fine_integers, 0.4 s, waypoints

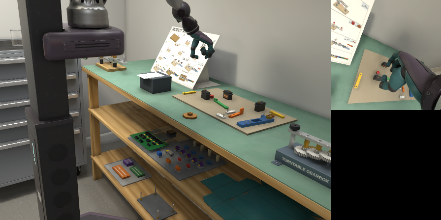R 585 43 1028, -1 0 -100, 95 -31 0, 17, tips 17 25 106, 17 69 108, 7 43 74, -10 40 66, -21 39 59. Base. Camera -308 -997 1301, 53 77 -36, 83 -55 4
58488,4330,102803,-25462,-18379,84,1658,1698,2475,10614,1737,6922,10761,664,4343,7372,-963,4008,6561,-2097,3866,5914,0,0,0

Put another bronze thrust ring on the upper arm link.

63191,-13060,102779,-29477,-10987,22,1671,1693,2468,10615,1737,6909,10754,665,4319,7356,-967,4013,6579,-2109,3876,5873,0,-7,0
